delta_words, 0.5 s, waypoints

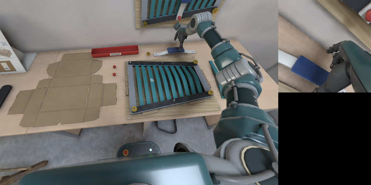R 266 464 649, 0 100 0, -11 0 99, 71, tips 15 -12 123, 16 105 124, 6 44 75, -10 40 66, -21 39 59. Base. Head -6 60. Camera 535, 0 87 49, 100 0 0

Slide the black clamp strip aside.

R left 48 up 14 near 27 cw 2 close 27t500518498i500479494m500500499r500500499l500500500 B500500500
